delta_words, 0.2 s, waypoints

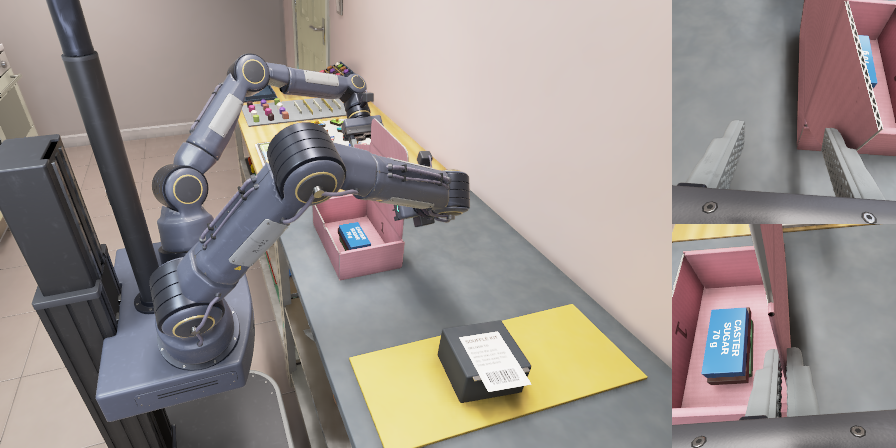R 154 552 859, -24 64 73, 95 0 31, 4. L 99 553 1132, 23 64 -73, -96 2 -29, 60. Base. Camera 708, 0 56 83, 100 0 0

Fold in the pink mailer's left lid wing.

R down 1 away 4 cw 1 close 4 L left 13 near 22 tipaway 0 open 1 B500500500
